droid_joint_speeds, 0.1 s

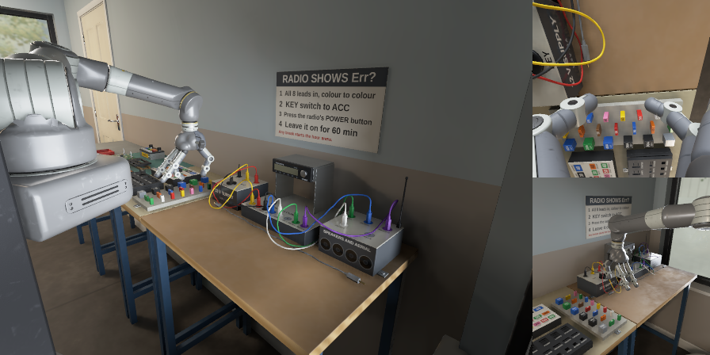R joints -55 77 -74 91 -75 -88 27, 659 123 1000, 3 2 -100, -82 57 -1, 64, tips 0 -45 170, 30 123 158, 0 43 172, -30 125 157. Torso joints 916. Base. Camera -263 -508 1323, 90 32 -29, 34 -94 1

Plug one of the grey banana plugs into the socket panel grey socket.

[0.22, 0.29, 0.19, -0.33, 0.08, 0.21, -0.21, 0.58, 0.000, 0.000, 0.000, 0.000, 0.000, 0.000, 0.000, 0.000, 0.000, 0.000, 0.000, 0.000, 0.001, 0.000, 0.000, 0.00]
